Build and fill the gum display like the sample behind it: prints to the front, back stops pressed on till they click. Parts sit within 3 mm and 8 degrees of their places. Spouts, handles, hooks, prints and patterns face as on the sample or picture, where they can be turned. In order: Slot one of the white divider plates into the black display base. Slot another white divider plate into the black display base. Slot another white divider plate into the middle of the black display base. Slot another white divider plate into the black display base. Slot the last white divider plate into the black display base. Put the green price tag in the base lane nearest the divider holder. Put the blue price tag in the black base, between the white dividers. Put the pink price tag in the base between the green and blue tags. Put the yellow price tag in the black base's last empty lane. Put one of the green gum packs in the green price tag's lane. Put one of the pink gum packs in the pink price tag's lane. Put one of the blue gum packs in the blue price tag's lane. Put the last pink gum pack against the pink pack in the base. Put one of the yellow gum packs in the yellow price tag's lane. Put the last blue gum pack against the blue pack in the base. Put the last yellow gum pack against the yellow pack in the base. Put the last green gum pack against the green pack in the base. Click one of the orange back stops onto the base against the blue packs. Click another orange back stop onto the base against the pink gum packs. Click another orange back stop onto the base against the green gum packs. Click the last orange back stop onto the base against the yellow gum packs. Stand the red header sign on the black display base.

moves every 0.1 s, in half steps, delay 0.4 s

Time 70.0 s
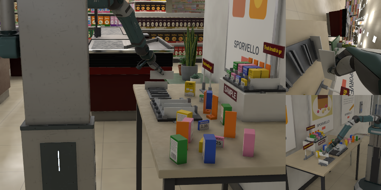C514 R530597769570571511486499599000t515540625i521555625m504555626e466494684

B431500500
B432500499
B435500500
B439500500
B445500500
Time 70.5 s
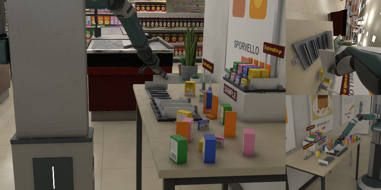C514 R533596736570571511486498599000t515540625i521555625m504555626e469494647

B452500499
B460500500
Rm500496498 B469500500
B479500500
B489500500
